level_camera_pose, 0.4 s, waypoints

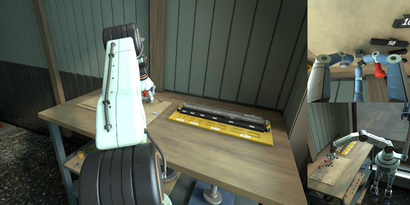R -25 386 939, 22 93 28, -42 -17 89, 27, tips 0 -22 133, 18 11 133, -19 11 133. Base. Camera 414, 0 40 92, 100 0 0
R494597485522593528458483589027t500500500i500500500m500500500 B500500500

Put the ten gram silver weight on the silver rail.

R494600485522593528459483589027t500501500
